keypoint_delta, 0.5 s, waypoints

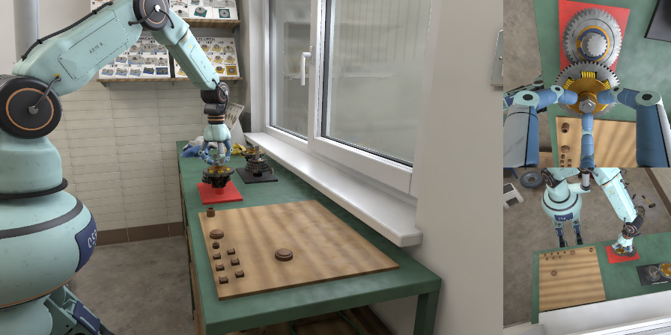R -125 283 1119, 0 100 1, 99 0 -17, 32, tips 0 -24 132, 21 12 132, -20 12 133. Base. Camera 403, 0 26 97, 100 2 0

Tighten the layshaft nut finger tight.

R500500499523500453477500547t500500501i499500500m500500500 B500500500
